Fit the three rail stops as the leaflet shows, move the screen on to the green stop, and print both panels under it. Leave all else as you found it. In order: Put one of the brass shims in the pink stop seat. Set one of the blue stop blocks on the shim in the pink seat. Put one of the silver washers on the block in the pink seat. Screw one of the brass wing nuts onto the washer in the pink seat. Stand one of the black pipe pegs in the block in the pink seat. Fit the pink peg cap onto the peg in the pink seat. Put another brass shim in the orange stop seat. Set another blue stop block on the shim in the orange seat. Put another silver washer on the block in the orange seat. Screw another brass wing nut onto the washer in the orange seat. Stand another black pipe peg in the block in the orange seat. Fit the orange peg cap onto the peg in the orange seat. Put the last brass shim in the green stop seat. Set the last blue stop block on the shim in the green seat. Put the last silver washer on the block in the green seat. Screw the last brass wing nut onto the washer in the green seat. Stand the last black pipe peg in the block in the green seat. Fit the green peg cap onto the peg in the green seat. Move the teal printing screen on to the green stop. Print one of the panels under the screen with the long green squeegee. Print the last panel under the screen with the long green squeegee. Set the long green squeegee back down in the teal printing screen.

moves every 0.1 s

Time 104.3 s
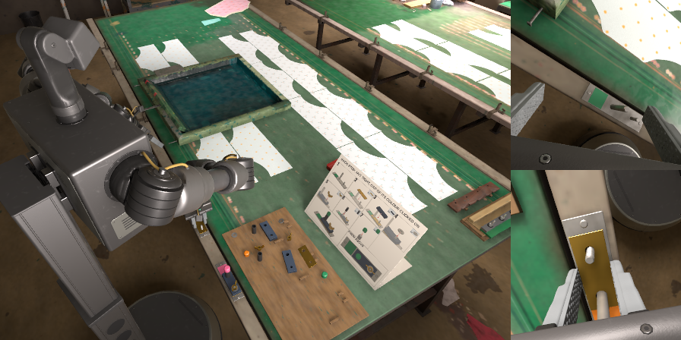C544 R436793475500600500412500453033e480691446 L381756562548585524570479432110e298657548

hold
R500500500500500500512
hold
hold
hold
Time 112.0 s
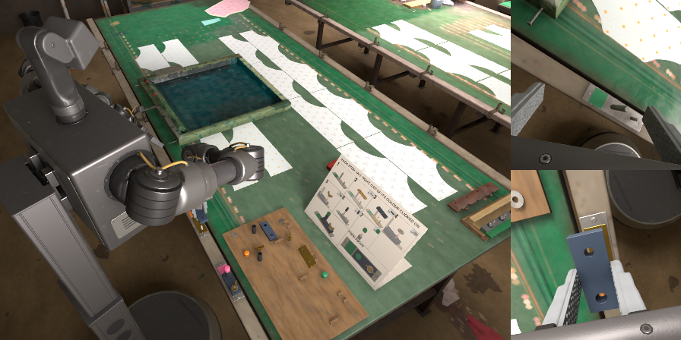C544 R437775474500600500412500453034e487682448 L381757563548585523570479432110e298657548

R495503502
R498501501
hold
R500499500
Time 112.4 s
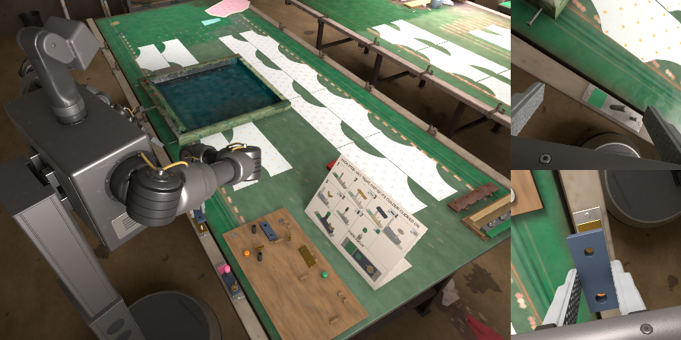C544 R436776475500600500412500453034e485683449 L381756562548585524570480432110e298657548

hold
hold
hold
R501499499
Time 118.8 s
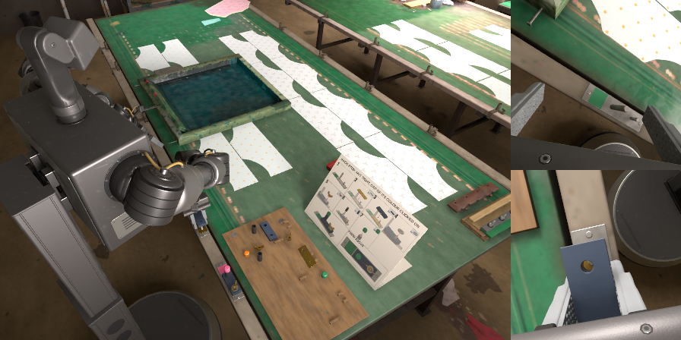C544 R438792472514596474412500452034e460692453 L381756562548585524570479432110e298657548

hold
hold
hold
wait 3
R500500500500500500506
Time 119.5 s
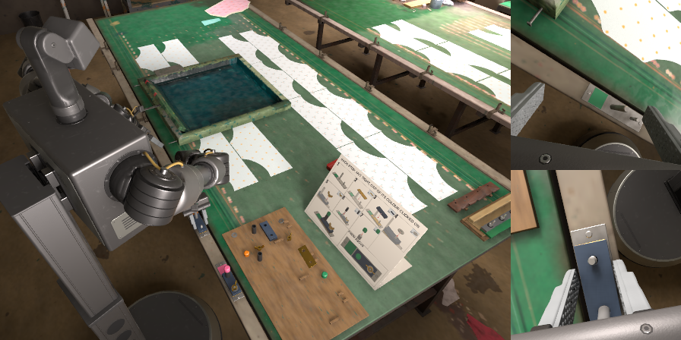C544 R437792472514596474412500452039e460692453 L381756562548585524570479432110e298657548

hold
hold
hold
R500497499
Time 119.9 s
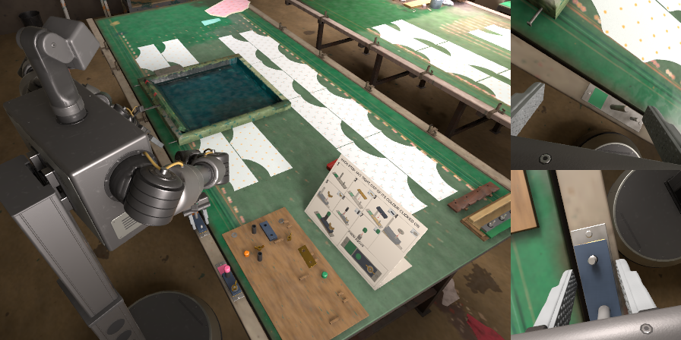C544 R437792472514596474412500452045e460692453 L381756562548585524570479432110e298657548

R500487499
R501475500e514481509
R502466500e517470514
R505462499500500500492e521463514
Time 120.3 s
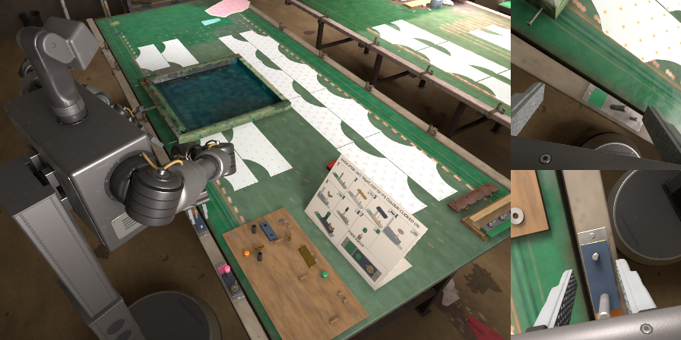C544 R438781472514596475412501452045e465686456 L381756562548585524570479432110e298657548

R517465494502500502500e536466505
R532472490505500503500
R546485486508500505500
R554495485510500506500
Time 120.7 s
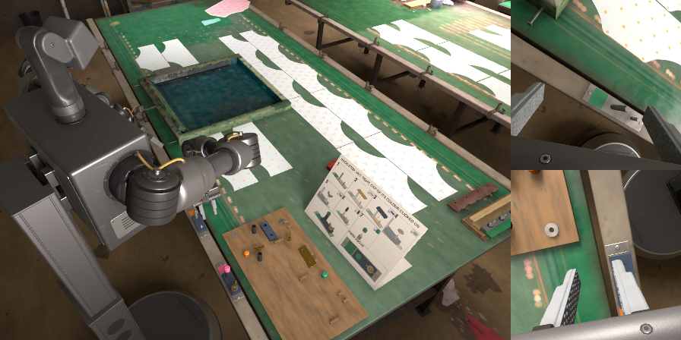C544 R451772468510598483412501452037e485675453 L381757563548585523570479432110e298657548

R556502484510500507500
R552507485510500507500
R539520489509500505500e540505456
R522531494508500504500e520514468
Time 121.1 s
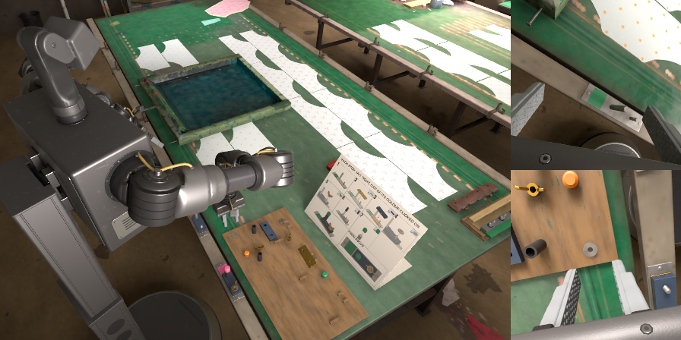C544 R470777463502600496412500452037e508674434 L381756562548585524570480432110e298657548

R509530498505500502500
R503521500
R500510501501500500500
hold
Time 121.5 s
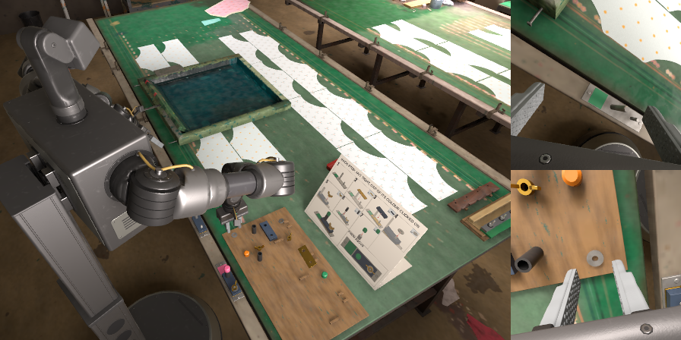C544 R471785463501600500412500452037e508679429 L381756563548585524570479432110e298657548

hold
hold
hold
R501508502
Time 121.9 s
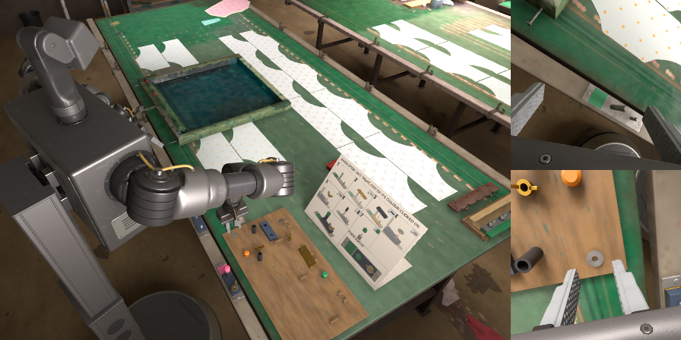C544 R472785463501600500412500452037e508679429 L381756562548585524570479432110e298657548

R501517503
R500524502
R500525501
R500520500
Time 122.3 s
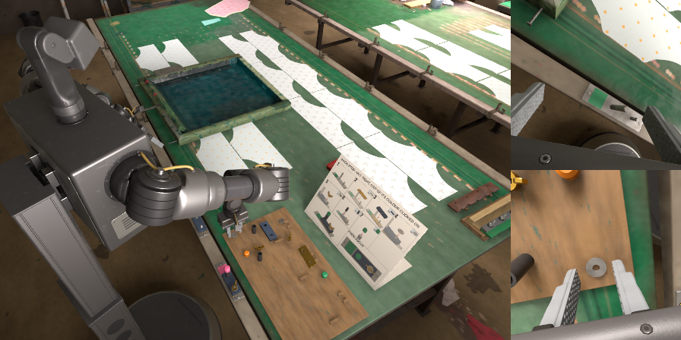C544 R472794464500600500412500452037e505685429 L381756562548585524570479432110e298657548

R500513500
R501506500
R500503499500500501463
hold
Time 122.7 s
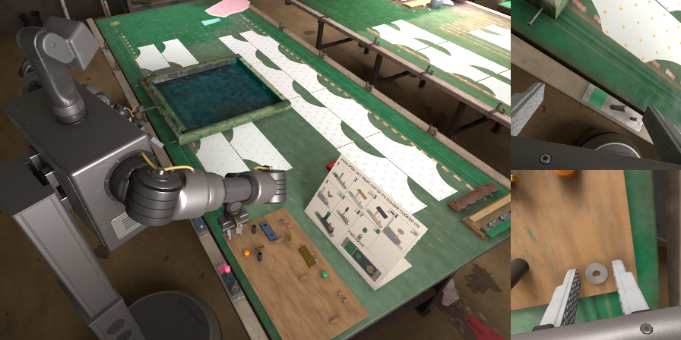C544 R472797464500600500412500452037e504687429 L381756562548585524570479432110e298657548

R500500499500500500500
hold
hold
R500500500
R500499500
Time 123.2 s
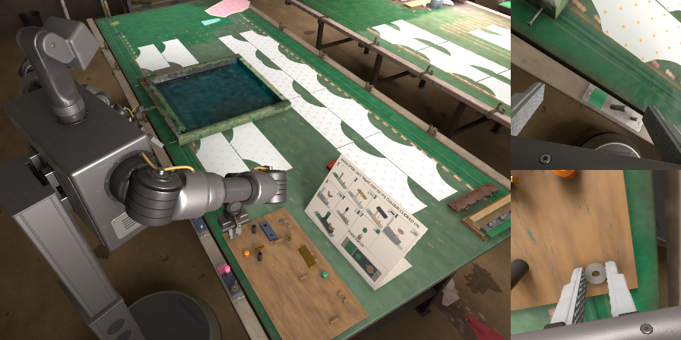C544 R472797463500600500412500452023e504687428 L381756562548585524570479432110e298657548

R500494500
R500486500
R500472500e511480503
R497458501500499500500
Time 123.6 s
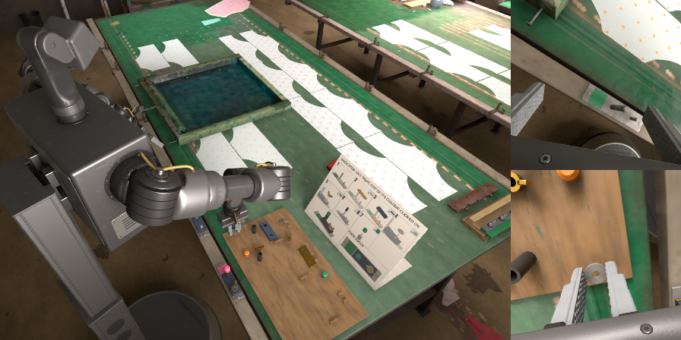C544 R472789463500600500412500452023e506684429 L381756562548585524570479432110e298657548

R484453503500498500500
R467458505500497500500
R450473508499496500500
R441490510499495500500e464504536
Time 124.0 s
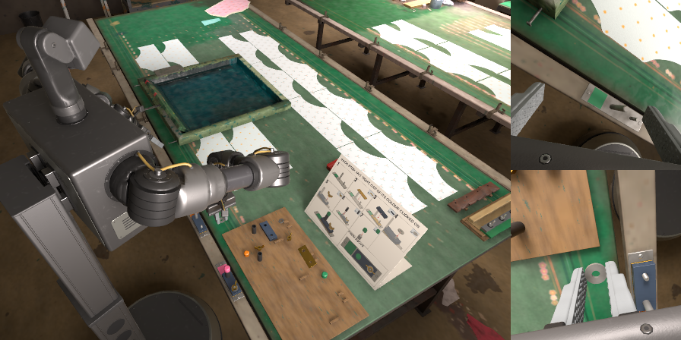C544 R457774466500600500415500448023e505676436 L381756562548585524570480432110e298657548

R440503509499496500500e458511533
R450508508500497500500e461513525
R468511505
R486512501
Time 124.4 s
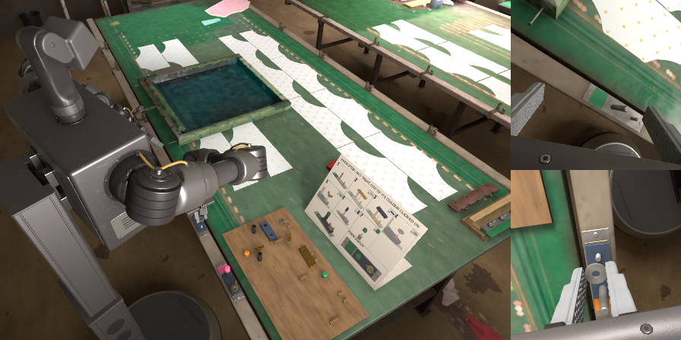C544 R440778469500600500417500445023e490681447 L381757563548585524570479432110e298657548

R497508500
hold
hold
R500500500
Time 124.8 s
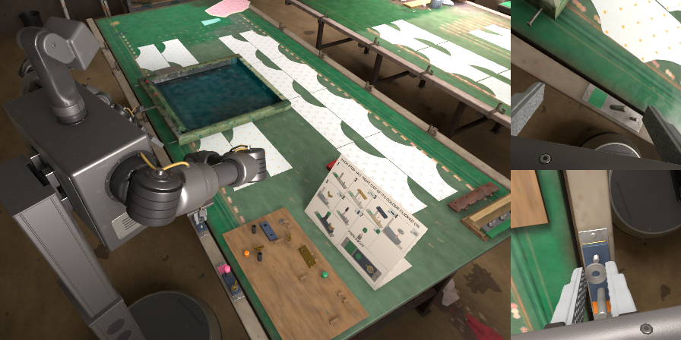C544 R439779469500600500417500445023e489682446 L381756562548585524570479432110e298657548

hold
R500501500
R501504499
R500506499
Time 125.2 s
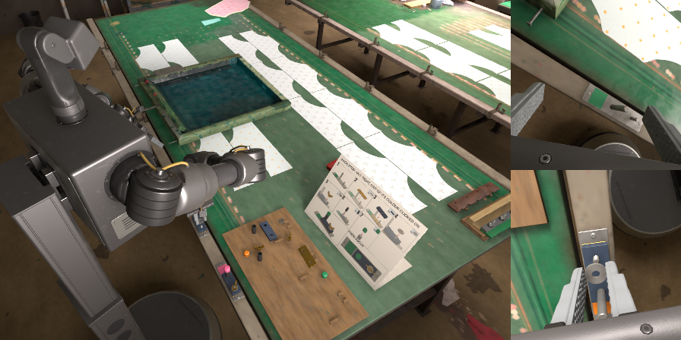C544 R439780469500600500417500445023e488683446 L381756562548585524570479432110e298657548

R500506500
R500505500
R500506500
R500506499
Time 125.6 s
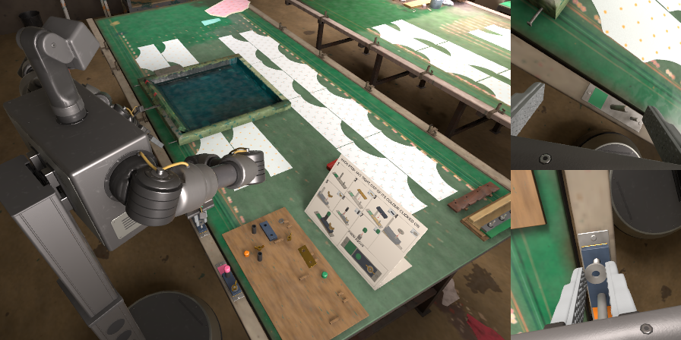C544 R439783469500600500417500445023e488684446 L381756562548585524570479432110e298657548

R500506499
R500506500
R501506500
R500505500
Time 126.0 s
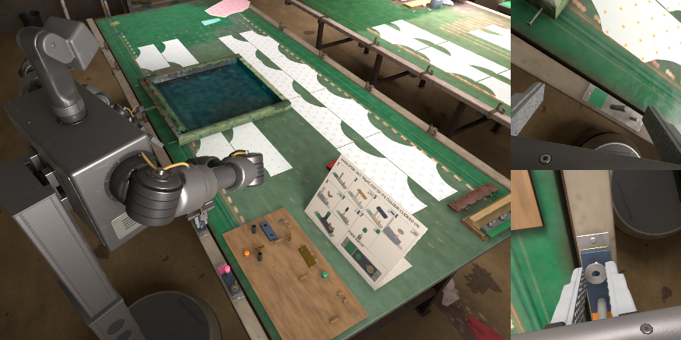C544 R439785469500600500417500445023e487686445 L381756562548585524570479432110e298657548

R500505500
R500505500
R500504500
R500504499
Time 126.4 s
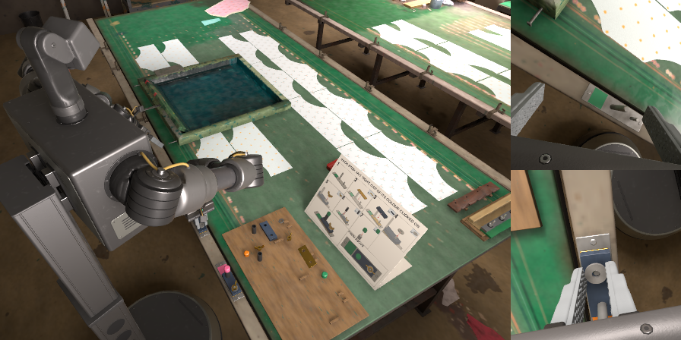C544 R439787469500600500417500445023e487687445 L381756562548585524570479432110e298657548

R500505499
R500505500
R500504500
R500504500
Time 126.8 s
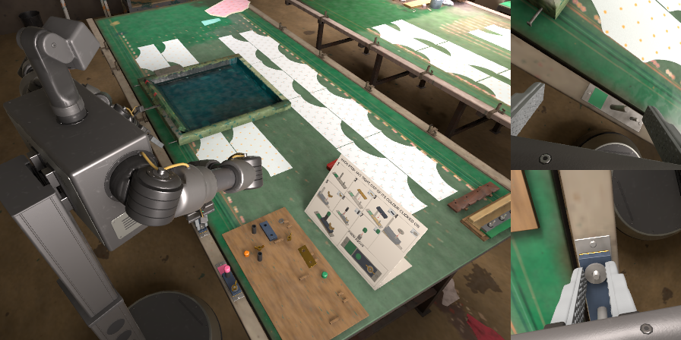C544 R439789469500600500417500445023e486688444 L381756562548585524570479432110e298657548

hold
hold
hold
R500500500500500500512
hold
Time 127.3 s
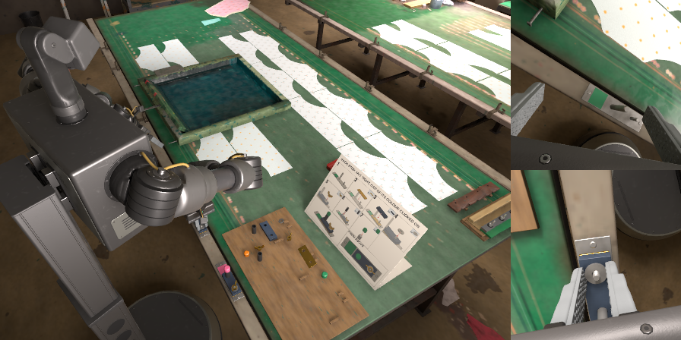C544 R439789469500600500417500445023e486689444 L381756562548585524570479432110e298657548

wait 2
R500500499
hold
R500495500500499500500
R500482500500498500500
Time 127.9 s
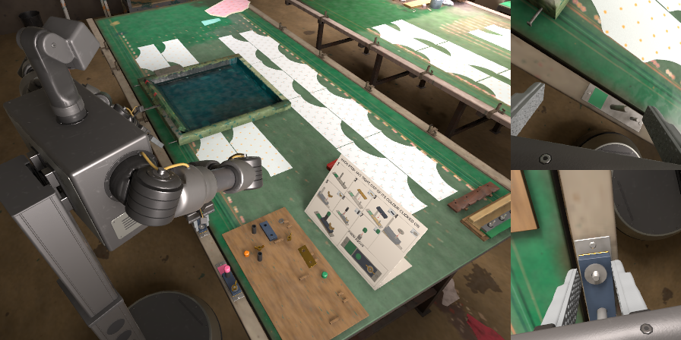C544 R439789469500600500417500444035e486688444 L381756562548585524570479432110e298657548

R502469500500495500495e510478508
R506460498500490500500
R517462494500484500500
R536475486500478500500
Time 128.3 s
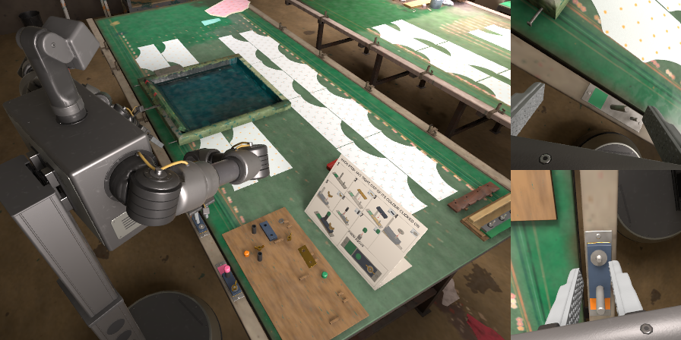C544 R442775468500600500425500434030e492678446 L381756563548585524570479432110e298657548

R553488480500473500500
R562496476499469500500e546477468
R562499477500467500500e543477465
R561500477500466500500e539478463
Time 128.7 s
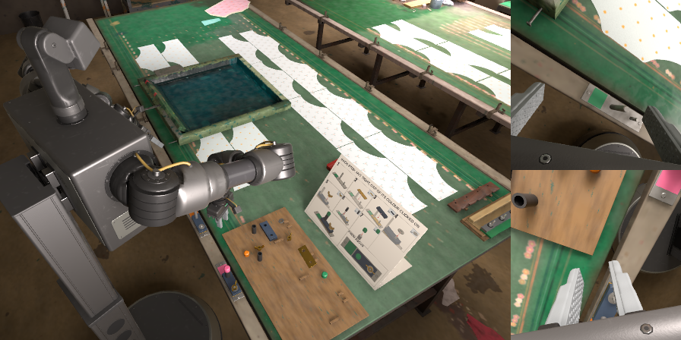C544 R465772459500600500458500409030e510669434 L381756562548585524570479432110e298657548

R561500477500466500500
R561500478500468500500e533488453
R556507479500470500500e525496456
R545522483500474500500e514509466
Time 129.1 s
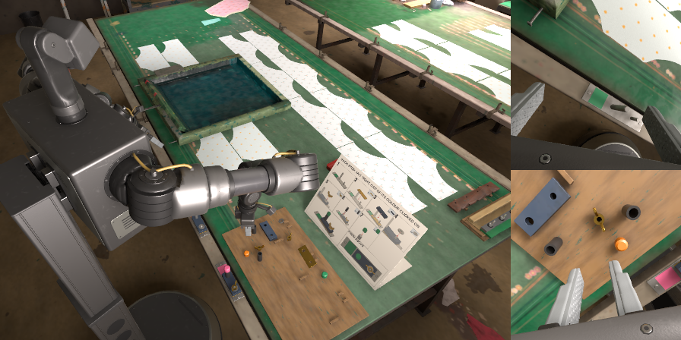C544 R489772450500600500502500400030e523663416 L381756563548585524570479432110e298657548

R528532489500480500500e503522477
R513530495500488499500
R504520499500494499500
R499509501
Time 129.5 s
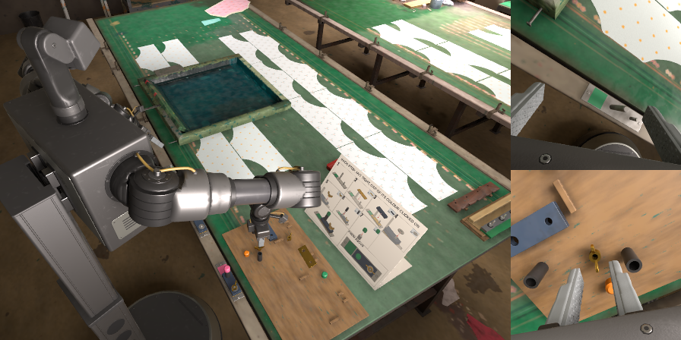C544 R497784447500600500522500402030e523671411 L381756562548585524570480432110e298657548

R499502500500499500500
R500500500
hold
R500501500
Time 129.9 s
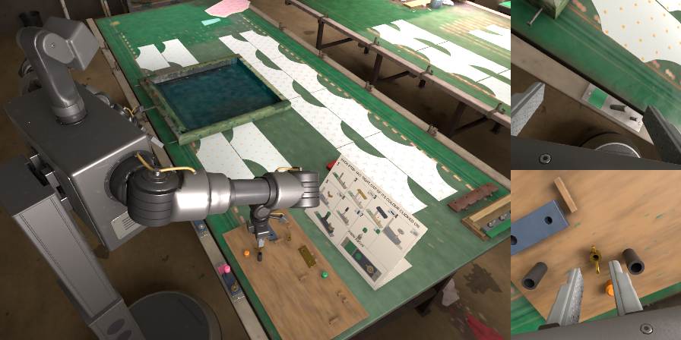C544 R497784447500600500523500403030e522671411 L381756562548585524570480432110e298657548

R500507500
R500515500500501500500
R499522499
R499525500
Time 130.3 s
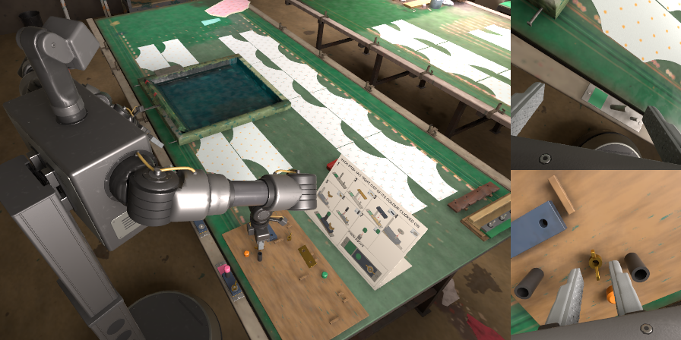C544 R497790447500600500522500402030e521675411 L381756562548585524570479432110e298657548

R500521500
R501514500
R500507500
R500503500501500500470
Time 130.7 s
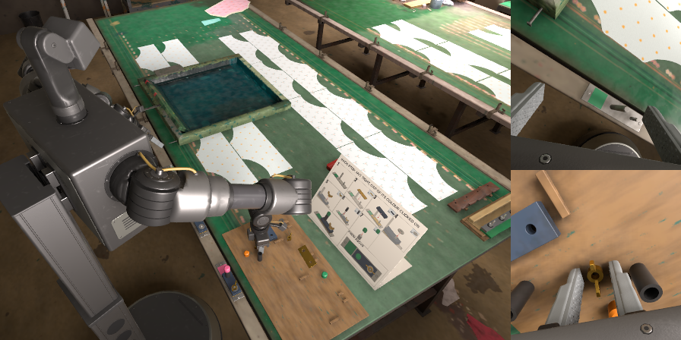C544 R497796447500600499522500402030e518680412 L381756562548585524570479432110e298657548

hold
hold
hold
hold
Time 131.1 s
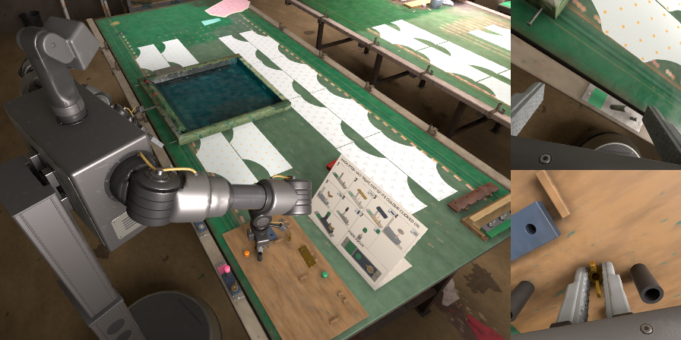C544 R497796447500600500522500402016e518680412 L381756562548585524570479432110e298657548

R500495500
R500489500
R500476500500496500500
R499463500500489500500e512471503
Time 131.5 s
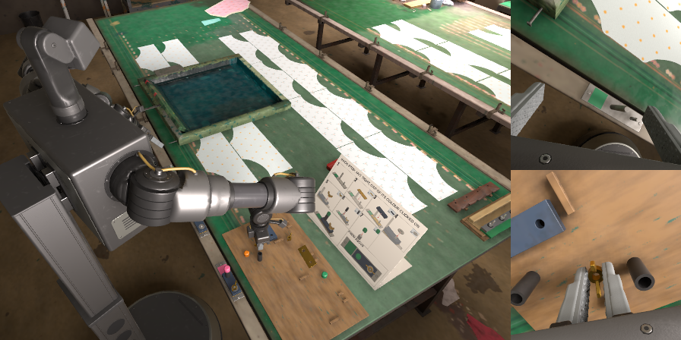C544 R497790447500600501526501403016e520677411 L381756562548585524570479432110e298657548

R490455504500479500500e510468508
R477454509499468500500e504474513
R461468514499460500500
R449484519500455500500
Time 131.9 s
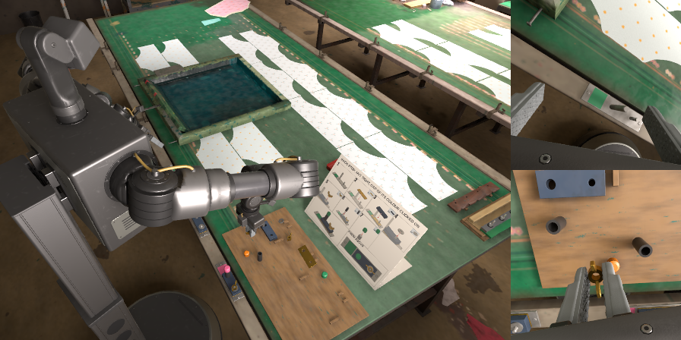C544 R485774451500600500567500426016e522666416 L381756562548585524570480432110e298657548

R444497521500454500500
R444500521500453500500
R444500520500453500500e461502549
R444500520500454500500e457500548
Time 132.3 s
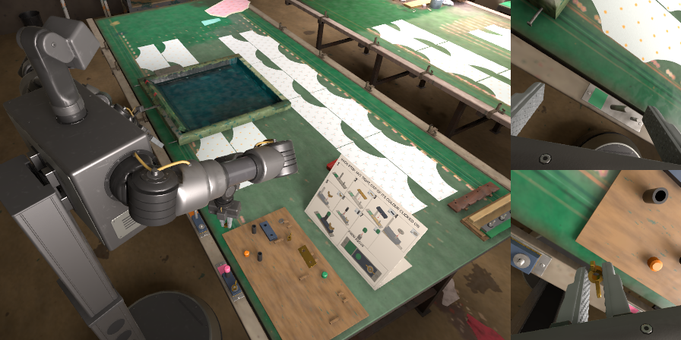C544 R462774460500600500599500484016e509667436 L381757563548585524570479432110e298657548

R443501521500455500500e455505542
R444504520500457500500e455513533
R454514517500464500500e460519522
R468525512501472500500e470527508
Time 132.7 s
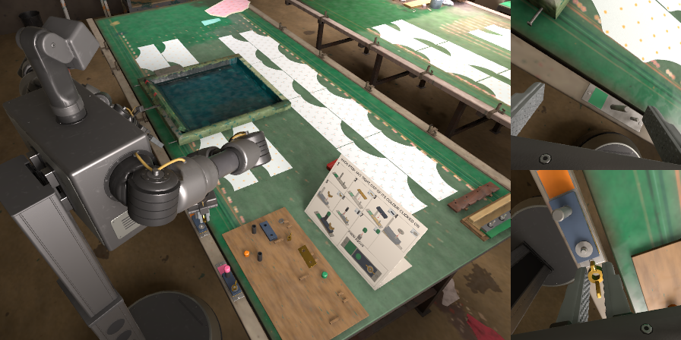C544 R442778468500600500592500539016e491672451 L381756563548585524570479432110e298657548

R484526506501483501500e483528497
R495520501501492501500e493522493
R500511500500497500500e498512495
R500504500500499500500
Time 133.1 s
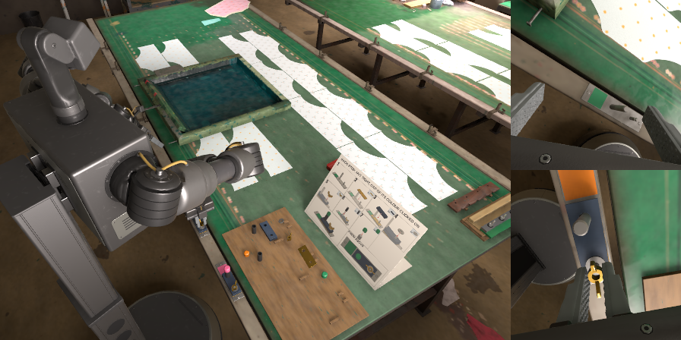C544 R439785469500600500587500550016e486681449 L381756562548585524570480432110e298657548

R500500500
hold
hold
R501500500
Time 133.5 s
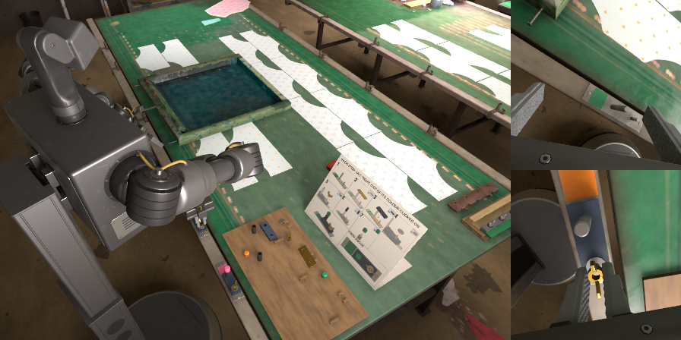C544 R439785469500600500587500550016e486681449 L381756562548585524570479432110e298657548

R500501500
R500503500
R499504500
R500504500
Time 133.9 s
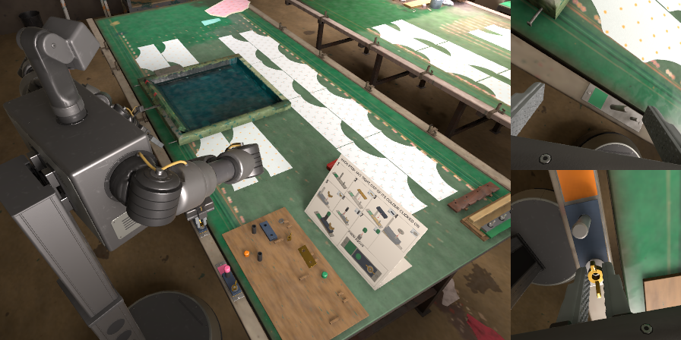C544 R439786469500600500587500550016e486682449 L381756562548585524570479432110e298657548

R500504500
R500503500
hold
hold
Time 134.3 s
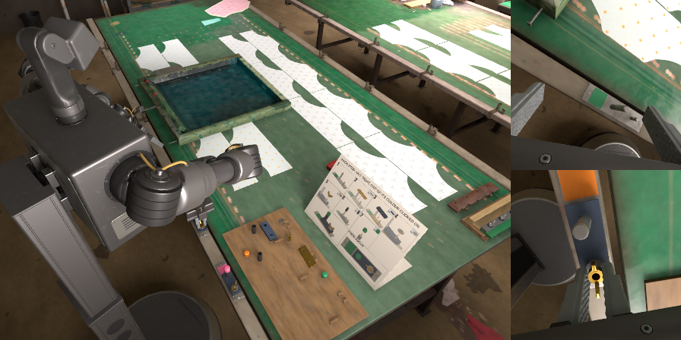C544 R439787469500600500587500550016e485682449 L381756562548585524570479432110e298657548

R500501500500520500500
R501501501500540500500
R501501501500551500500
R501501500500551500500
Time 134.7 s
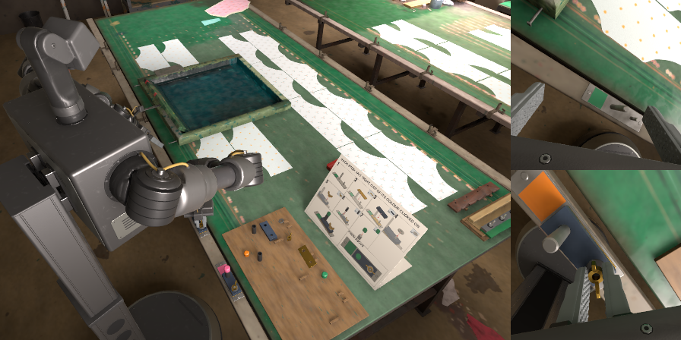C544 R439787469500600500600500499016e486686445 L381756562548585524570479432110e298657548

R501501500500551500500
R501501500500551500500
R501501500500552500500
R501501500500552500500
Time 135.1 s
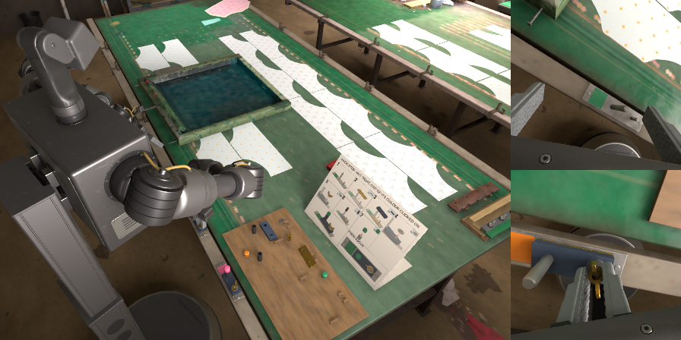C544 R439787469500600500575500434016e487693440 L381756562548585524570479432110e298657548

R501501500500552500500
R501501500500551500500
R501501500500551500500e498506495
R501501500500551500500e498502499
